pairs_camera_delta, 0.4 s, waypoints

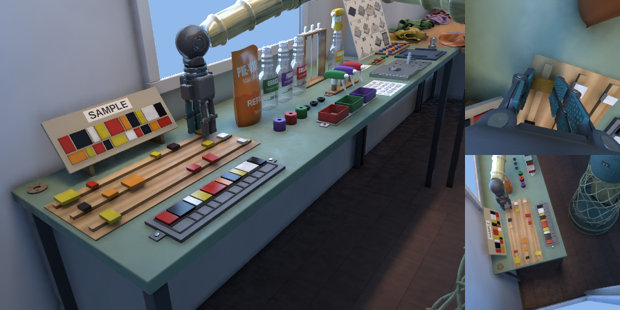R -86 -79 1075, 7 90 43, 78 22 -59, 40. Camera 414, -7 -90 -43

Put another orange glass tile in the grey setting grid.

position x=-2 y=+0 z=-27 rotation rx=-0.4 ry=-3.9 rz=-1.9 grip=-4
